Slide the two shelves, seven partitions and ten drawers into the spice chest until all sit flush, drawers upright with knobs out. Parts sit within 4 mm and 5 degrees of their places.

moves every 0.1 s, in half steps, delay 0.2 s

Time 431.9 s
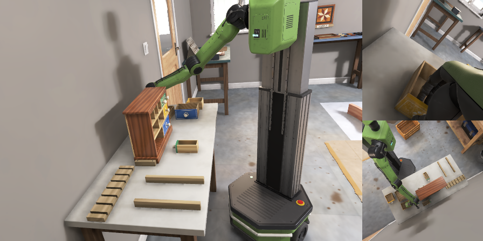C525 R445651619500600500528500596025t515527624i521567626m504567625r488567622e507575600

Rt500505500i500494500m500495500r500495500
Rt499505500i500494500m500495500r500495500
Rt499505500i500494500m500495500r500495500
Rt499505500i500494500m500495500r500495500
Rt500505500m500495500r500495500
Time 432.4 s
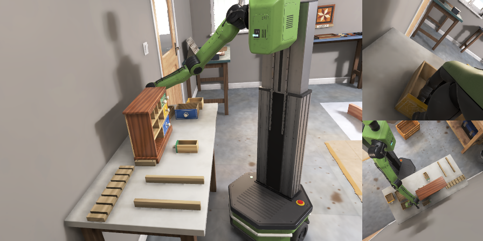C525 R445651619500600500528500596012t515532625i521559626m504560625r488560622e507575601

Rt500505500i500499499m500495500r500495500
Rt500502499i500498499m500499499r500494500
Rt501514495i499490497m500497498r500497499
Rt503526488i499483494m500494496r501496498
Rt505535483i498479491m501491496r501494497
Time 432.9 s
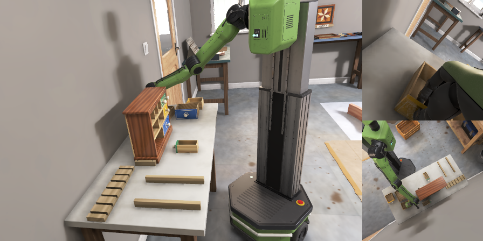C525 R445651619500600500528500596006t515535625i521555626m504555626r487554623e507575601

Rt504534483r501495498
Ri497479490
hold
hold
Rt505533484
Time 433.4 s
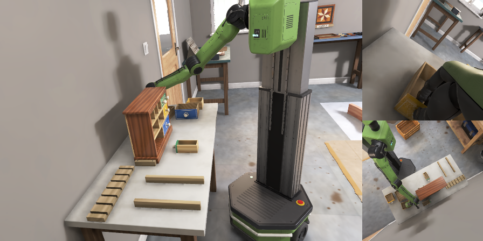C525 R445651619500600500528500596002t516537624i522554626m505554625r488553622e507575601

hold
Rt504533484
R500500500500500500500
Rt503533483
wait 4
R500494500
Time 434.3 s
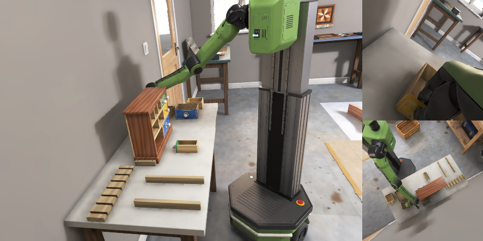C525 R445651619500600500528500596002t516537624i521554626m505554625r488553622e507576601

R500482500e501484502
R499466498e500466500
R500452497e501458502
R502448499e503458503
R503450500e503456503
R501462502e500456500
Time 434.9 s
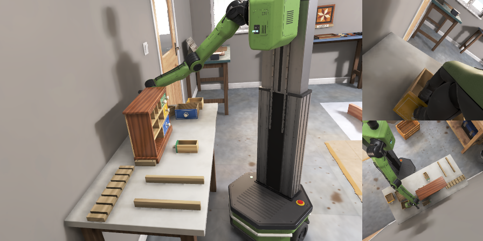C525 R445645619500600500528500596002t516538624i521556626m505554625r488553622e507570601

R501478502e500472497
hold
hold
hold
hold
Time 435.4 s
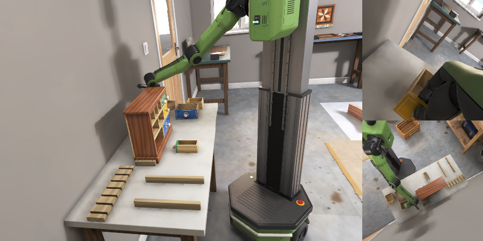C525 R445637619500600500528500596002t516538624i521556626m505554625r488553622e507561601

R506482513506496498500
R513466528510492497500
R527458543517486496500
R544456552522480495500
R568458553525470490500
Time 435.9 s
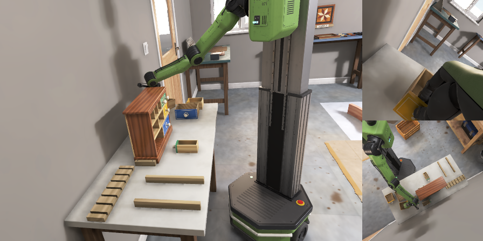C525 R446633622502600504525496597002t516539624i521556627m505554625r488553622e509562605

R588466545526464487500
R604476534523460487500
R614482524519456485500
R618486516513458482500
R620488509508460478500
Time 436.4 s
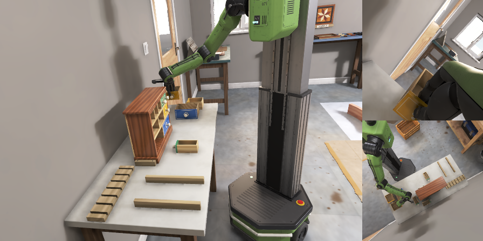C525 R466624635505596526495474596002t516539624i521556627m505554625r488553622e529565630

R621488503504462476500
R618486500501466476500
R618484497498470476500
R620480496497472474500
R613476494494474474500
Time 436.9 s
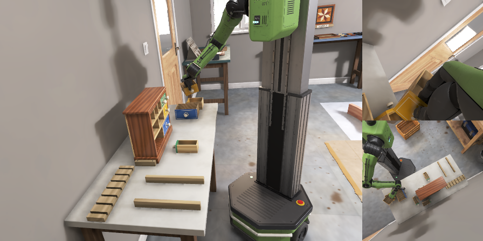C525 R498620638511593536455472585002t516539624i521556627m505554625r488553622e548554652

R602474493493478475500
R589474493494482477500
R573476492495486481500
R553482493496492485500
R539486494497496490500
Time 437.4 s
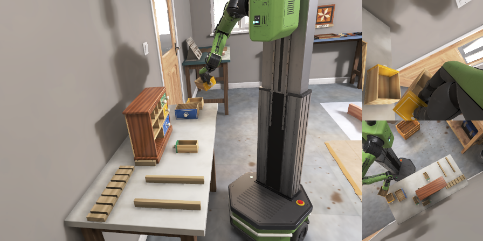C525 R528613637523591536432488573002t516539624i521556627m505554625r488553622e559539663

R523492497498498494500
hold
hold
hold
hold
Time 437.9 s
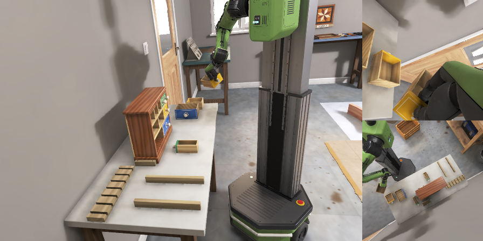C525 R537609636528590534428496569002t516539624i521556627m505555625r488553622e561535665

B500500502
B500500510
B500500522
B500500534
R497498497 B500500545
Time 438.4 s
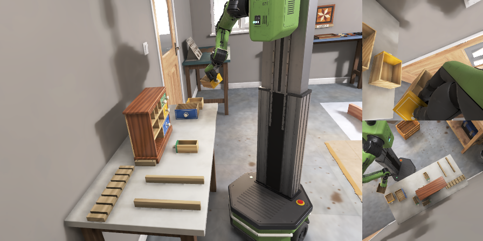C525 R536609634528590535427496568002t516539624i521556627m505555625r488553622e560535665

B500500556
B500500564
B500500570
B500500574
R499498498500498500500 B500500577
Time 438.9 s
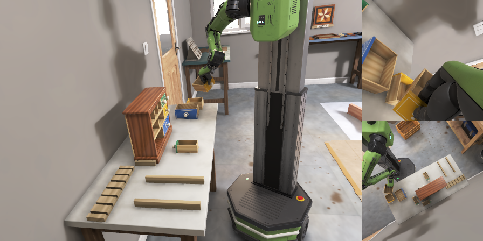C525 R525609621521590539416496555002t516539624i521556627m505555625r488553622e543535655

B500500577
B500500576
B500500571
B500500565
R501500502 B500500557
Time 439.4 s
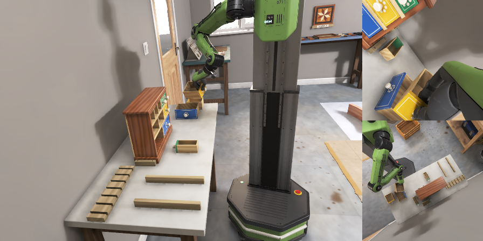C525 R511609592508590544403496525002t516539624i521556627m505555625r488553622e520535633

B500500548
B500500536
B500500524
R501498502 B500500512
hold
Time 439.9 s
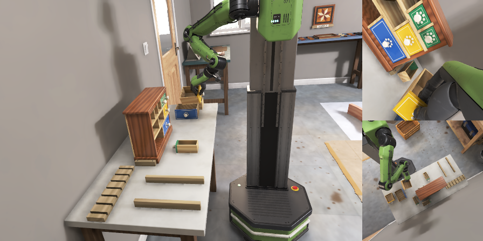C525 R508609575500590544400496507002t516539624i521556627m505555625r488553622e508535614

hold
R501500502
hold
R500498500501502502500
hold
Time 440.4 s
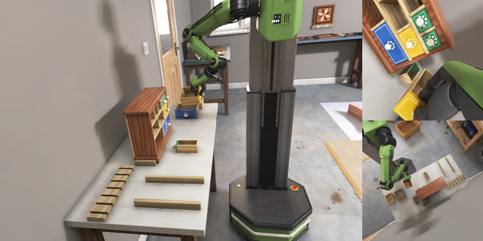C525 R508609574499590544400496506002t516539624i521556627m505555625r488553622e507535612

hold
R497504480496500501500
R492508458488500502500
R488512440483498501500
R483512431480498501500
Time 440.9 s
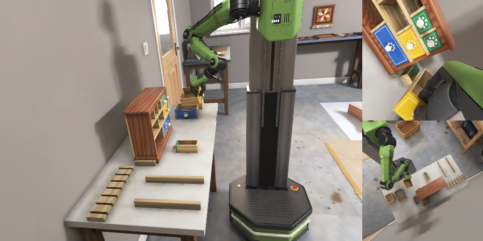C525 R507610571499591542400496507002t516539624i521556627m505555625r488553622e508536612

R484510426480498501500
R484508426480498501500
R483506424480496501500
R483502424480496501500
R481498425478498502500
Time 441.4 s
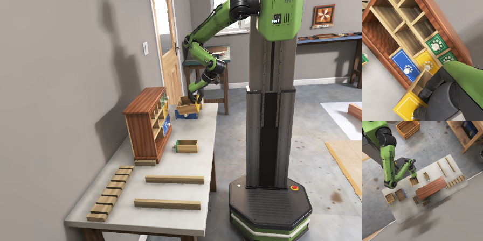C525 R503613551498597525400497506002t516539624i521556627m505555625r488553622e508545606

R481494425478498502500
R482492427481496502500
R481492431481496502500
R470498447485498504500
R461506467489500506500
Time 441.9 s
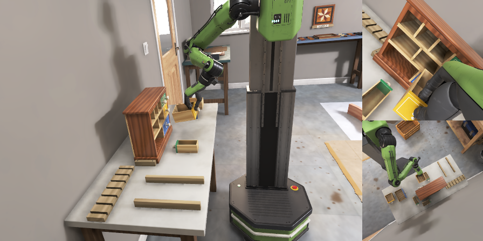C525 R498613530497600507400496504002t516539624i521556627m505555625r488553622e507552598

R462510487495500507500
R470510501
R484504503500500503500
hold
hold
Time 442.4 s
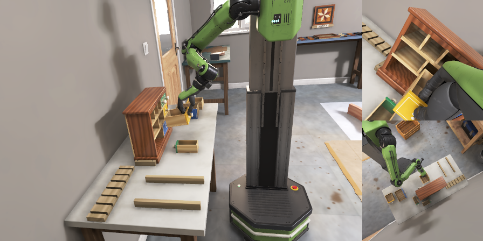C525 R489615524493600501400493504002t516539624i521556627m505555625r488553622e504552594

R500498500
R498498501
R493500503500500503500
R488500504500498503500
R485500504501498504500
R484500503
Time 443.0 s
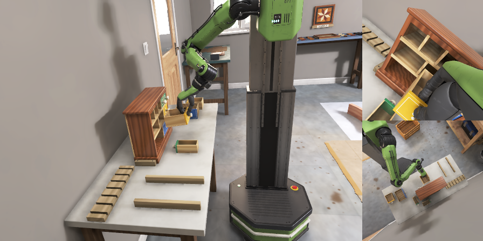C525 R488615524492600501400492504002t516539624i521556627m505555625r488553622e503550594

R484500503501498504500
R485498504
hold
hold
hold
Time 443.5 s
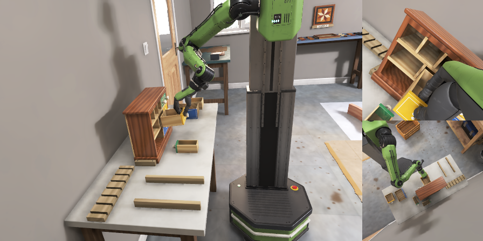C525 R484616525489599501401489502002t516539624i521556627m505555625r488553622e500547594

R497500500
R493500501500500503500
R490500503
R490498503
R491498502500500503500
R491498502
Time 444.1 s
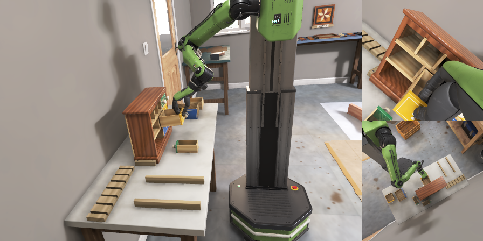C525 R482616526488599501401488502002t516539624i521556627m505555625r488553622e500546594

R488500502503500503500
R490502500
R493504501
R491506502
R490504503501502502500
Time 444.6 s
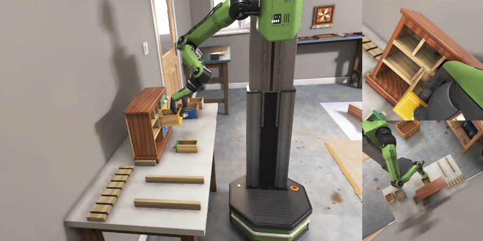C525 R479616526486599502401486502002t516539624i521556627m505555625r488553622e499545593

R491502502
R490502500501500502500
R491502502
hold
R500500500
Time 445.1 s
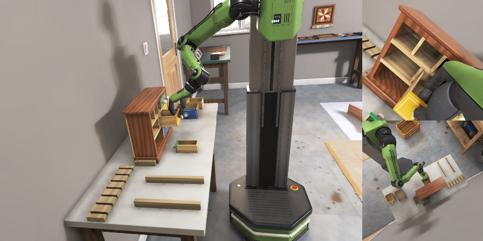C525 R477617527485599503401485502002t516539624i521556627m505554625r488553622e498545593

hold
hold
R491500502501500502500
R475502504501500504500
R464502506499498506500
R461500506499498506500
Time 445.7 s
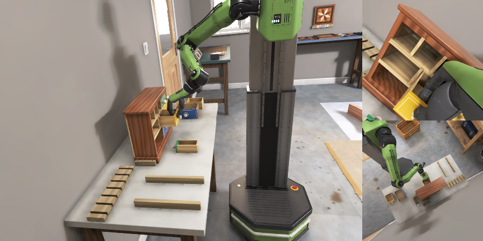C525 R475618527484599503401484502002t516539624i521556627m505554625r488553622e498544593

R464500506499498506500
R470498504499498506500
R481498502
R493498501
hold
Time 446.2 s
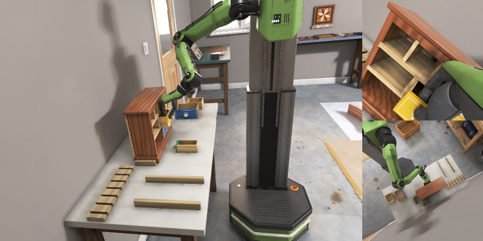C525 R465618529479598502402479500002t516539624i521556627m505554625r488553622e494538591

hold
Rt503523490i499484493m500494497r500497499
Rt501507498i500495499m500498500r500499500
Rt500499500i500501500m500501500r500501500
Rt499498500i499502500m500502500r500503500
Rt499497499i499504499m500503499r500504500
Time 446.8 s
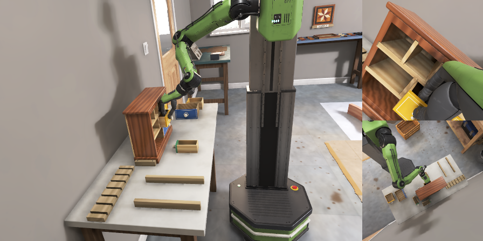C525 R465618529479598502402479500003t517538624i521557627m505555626r488553622e493538591

R501496502t499496500i500505500m500504500r500506500
R503482500498500504500t499492500i500508499m500507500r500508500
R504466499498500507500t499495501i500504499m499507500r500507500
R523468497
R545480492502500499500
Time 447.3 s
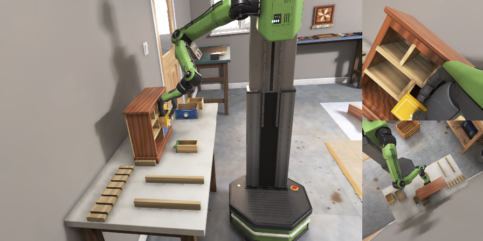C525 R465615529477597501403477500017t516531624i521564626m505561625r488561622e492536591

R559490491501500492500i500499500
R562498491501500489500
R558508492502500486500m500499500
R551520493502502486500
R536540497500502484500
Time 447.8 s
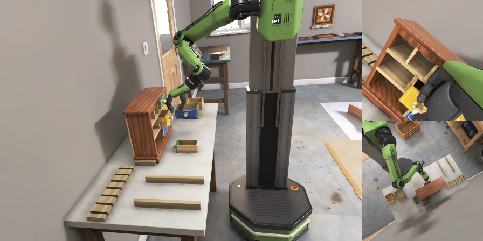C525 R478612527482598502402482500020t515530625i521564626m504565625r488564622e494538592

R524556501500502484500
R520560502502502486500
R520552502502500486500
R517540502500500490500
R511530501499500493500
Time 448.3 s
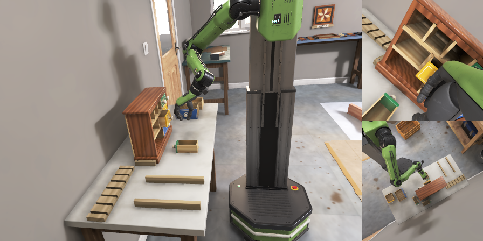C525 R487624526496600503400496502019t515530625i521564626m504564625r488564622e505552595

R494518502500500497500
R480506503500500503500
R470502504499500506500
R470502504499500506500
R471500505499500506500
